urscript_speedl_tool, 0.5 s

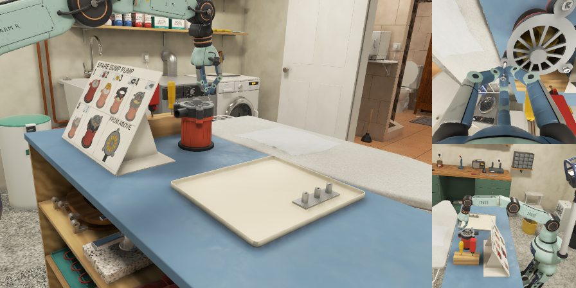R -18 168 1131, 14 97 19, -99 12 11, 1, tips 0 -8 146, 7 4 147, -8 5 147. Base. Camera 358, 1 31 95, 100 -4 0

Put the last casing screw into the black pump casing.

speedl(in_tool([0.002, 0.000, 0.016, 0.00, 0.00, 0.00]), a=5)
rq_move(255)
set_thumb([0.000, 0.000, 0.000])
set_index([0.000, 0.000, 0.000])
set_middle([0.000, 0.000, 0.000])
set_base([0.000, 0.000, 0.000])
